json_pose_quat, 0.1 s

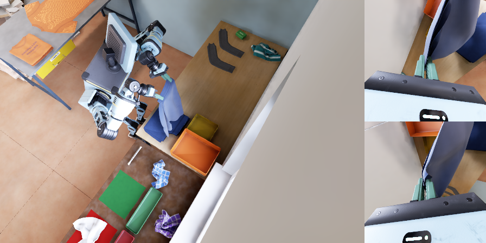R 500 -131 511, 64 23 -73, -77 16 -62, 7. L 503 7 512, 65 -4 -76, -76 -8 -65, 6. Base. Camera 893 -706 1725, -16 36 -92, 94 34 -3
{"right": {"position": [0.500, -0.131, 0.511], "rotation": [0.336, -0.632, 0.683, -0.141], "gripper": 0.007}, "left": {"position": [0.503, 0.007, 0.512], "rotation": [0.222, -0.683, 0.642, -0.268], "gripper": 0.006}, "base": [0.000, 0.000, 0.000]}

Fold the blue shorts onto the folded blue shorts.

{"right": {"position": [0.511, -0.132, 0.511], "rotation": [0.305, -0.626, 0.708, -0.121], "gripper": 0.006}, "left": {"position": [0.521, 0.008, 0.511], "rotation": [0.182, -0.675, 0.671, -0.245], "gripper": 0.004}}
